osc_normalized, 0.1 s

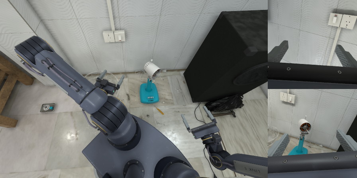R 377 -71 553, 55 83 -7, 81 -51 30, 110. L 258 411 583, 95 31 -7, -32 95 -6, 110. Camera 20 43 1170, 36 32 -88, 66 -75 0

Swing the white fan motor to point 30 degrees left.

[0.003, 0.002, -0.003, 0.000, -0.001, 0.001, -1.00, -0.002, -0.002, 0.002, 0.000, 0.001, 0.001, -1.00]
